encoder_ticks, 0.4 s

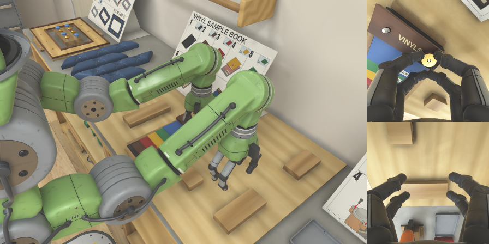R joints 4 -15 80 53 104 165 99, 493 -231 883, 0 0 -100, 100 2 0, 71, tips 18 -43 147, 18 43 147, -18 43 146, -18 -43 146. L joints -25 22 34 57 61 -149 -149, 554 -19 838, 0 0 -100, 57 -82 0, 14, tips 19 16 146, 18 -14 145, -18 -5 142, -18 5 142. Torso joints 635. Base. Camera 120 -510 1447, 45 60 -66, 81 -59 2
2099,1879,2964,2651,3237,3925,3177,71,18,-43,147,18,43,147,-18,43,146,-18,-43,146,1767,2297,2440,2702,2745,348,348,14,19,16,146,18,-14,145,-18,-5,142,-18,5,142,635,0,0,2048

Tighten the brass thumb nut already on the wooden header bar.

2099,1879,2964,2652,3237,3925,3177,71,18,-43,147,18,44,147,-18,43,146,-18,-43,146,1761,2291,2443,2703,2746,349,356,19,19,19,146,18,-17,145,-18,-11,142,-18,11,143,635,0,0,2048
